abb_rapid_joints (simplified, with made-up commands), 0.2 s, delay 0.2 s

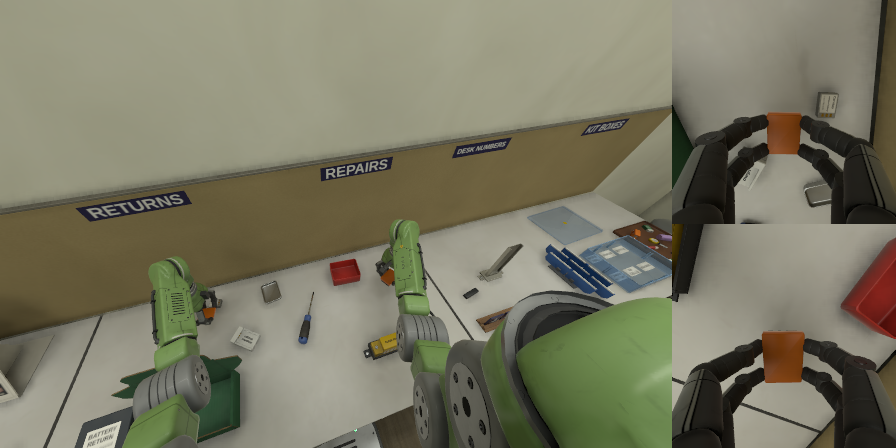R joints 21 4 38 58 138 123 87, 511 -364 101, 1 0 -100, 87 49 1, 39, tips 19 -28 146, 18 27 145, -18 26 145, -18 -29 146. L joints 14 14 32 49 141 116 -63, 561 319 90, 0 0 -100, 99 -17 0, 31, tips 18 23 145, 18 -24 145, -18 -24 145, -18 23 145. Torso joints 821. Base. Camera 112 -25 870, 68 -20 -71, -28 -96 0
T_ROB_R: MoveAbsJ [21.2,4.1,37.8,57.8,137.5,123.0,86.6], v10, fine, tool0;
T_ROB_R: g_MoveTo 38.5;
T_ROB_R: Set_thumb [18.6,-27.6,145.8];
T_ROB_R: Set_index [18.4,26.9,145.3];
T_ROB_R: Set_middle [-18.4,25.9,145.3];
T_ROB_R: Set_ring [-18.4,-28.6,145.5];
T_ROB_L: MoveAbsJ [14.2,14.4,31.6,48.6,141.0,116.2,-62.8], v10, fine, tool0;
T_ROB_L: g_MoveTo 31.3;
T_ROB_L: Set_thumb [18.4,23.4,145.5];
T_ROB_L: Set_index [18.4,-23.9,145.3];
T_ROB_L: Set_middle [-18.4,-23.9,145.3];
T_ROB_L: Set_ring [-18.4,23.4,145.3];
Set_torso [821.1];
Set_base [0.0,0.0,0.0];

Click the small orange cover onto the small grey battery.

T_ROB_R: MoveAbsJ [21.2,4.2,37.7,57.7,137.5,123.0,86.6], v50, fine, tool0;
T_ROB_R: g_MoveTo 23.2;
T_ROB_R: Set_thumb [18.6,-5.5,137.8];
T_ROB_R: Set_index [18.4,-3.1,134.3];
T_ROB_R: Set_middle [-18.4,-5.1,133.2];
T_ROB_R: Set_ring [-18.4,2.5,134.5];
T_ROB_L: g_MoveTo 16.1;
T_ROB_L: Set_thumb [18.4,-0.2,135.9];
T_ROB_L: Set_index [18.4,9.6,130.2];
T_ROB_L: Set_middle [-18.4,9.1,131.2];
T_ROB_L: Set_ring [-18.4,-10.1,130.3];
Set_base [5.8,10.7,0.1];
